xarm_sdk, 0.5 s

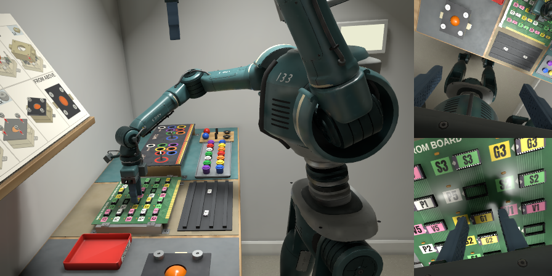R 534 -238 914, 0 0 -100, -15 -99 0, 43. L 353 0 1438, 0 0 -100, 0 -100 0, 110. Base. Camera 339 830 1482, -5 -94 -34, -100 7 -7
right.set_servo_cartesian([534.5, -237.8, 914.2, -179.9, 0.0, -8.7])
right.set_gripper_position(329)
left.set_servo_cartesian([353.1, -0.2, 1438.0, 180.0, 0.0, 0.0])
left.set_gripper_position(850)
base.move(0.0, 0.0, 0.0)

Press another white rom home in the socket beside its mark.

right.set_servo_cartesian([451.6, -256.2, 929.1, -179.9, 0.0, -8.8])
left.set_servo_cartesian([352.8, -0.1, 1438.1, 179.9, 0.0, 0.0])
